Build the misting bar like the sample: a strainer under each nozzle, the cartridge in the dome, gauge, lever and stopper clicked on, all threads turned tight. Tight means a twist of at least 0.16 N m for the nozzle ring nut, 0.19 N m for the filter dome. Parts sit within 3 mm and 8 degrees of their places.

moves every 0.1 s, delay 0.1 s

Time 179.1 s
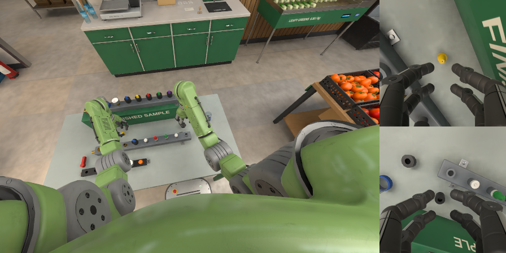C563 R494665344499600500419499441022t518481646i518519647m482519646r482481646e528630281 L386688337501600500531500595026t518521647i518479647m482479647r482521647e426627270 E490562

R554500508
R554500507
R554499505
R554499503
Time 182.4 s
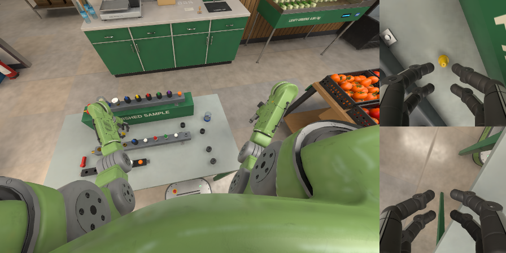C563 R598667344500600500419500441022t518481646i518519647m482519646r482481646e561626280 L386694337500600500531500595026t518521647i518479647m482479647r482521647e425628270 E490562

L499509499t500497500i500503500m500503500r500497500
L500506499t500495500i500505500m500505500r500495500
L500504499t500495500i500505500r500495500
Lt500495500i500505500m500505500r500495500
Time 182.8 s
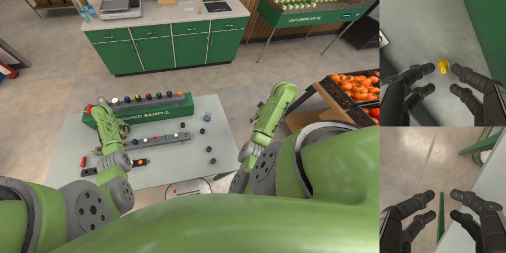C563 R598667344500600500419500441022t518481646i518519647m482519646r482481646e561626280 L386699337500600500531500595019t518517647i518482647m482482647r482518647e425629270 E490562

Lt500495500i500505500m500505500r500495500
Lt500499499i500502499m500502499r500498499
Lt500495498i500507497m500507497r500493497
L500498499t500492496i500513494m500511495r500489495
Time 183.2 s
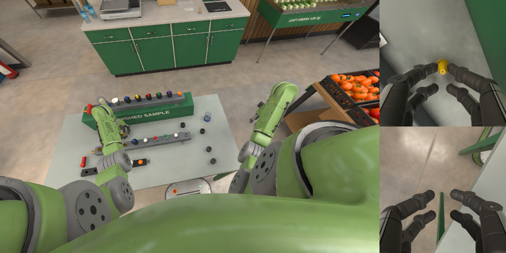C563 R598667344500600500419500441022t518481646i518519647m482519646r482481646e561626280 L386699337500600500531500595012t518514647i518485647m482487646r482513646e425629270 E490562

L500492499t500489496i500515494m500513495r500487495
L500485499t500490496
L502473498500498500500
L505462497500495500500
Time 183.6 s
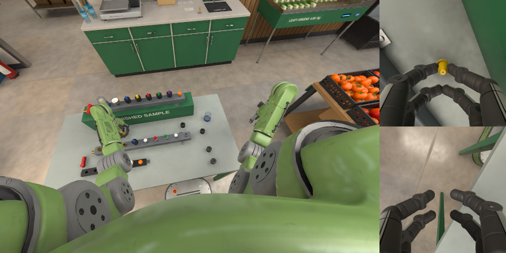C563 R598667344500600500419500441022t518481646i518519647m482519646r482481646e561626280 L386696337499600500531500595009t518512646i518487646m482494643r482506643e425629270 E490562

L513457495500493500500
L522457492500492499500
L532464488499491499500
L541473485499491500500
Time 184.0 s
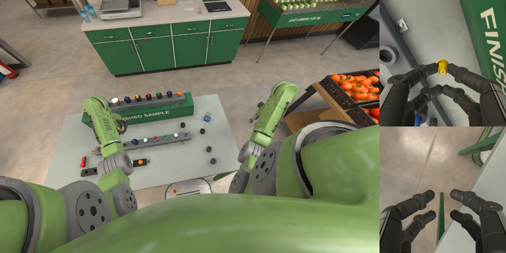C563 R598667344500600500419500441022t518481646i518519647m482519646r482481646e561626280 L393676334499600501520499598009t518512646i518487646m482494643r482506644e430627266 E490562

R500499499 L546484483499491500500
L549493482499491499500
L549498482499491499500
L547500482499491499500
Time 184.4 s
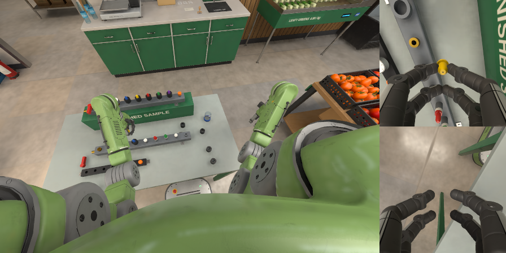C562 R598667344500600500419500441022t518481646i518519647m482519646r482481646e561626280 L413670327499600501507500600009t518512646i518487646m482494643r482506644e440629256 E490562

L541501484499491499500
L533501487500492499500
L522503491500494499500
L512505495
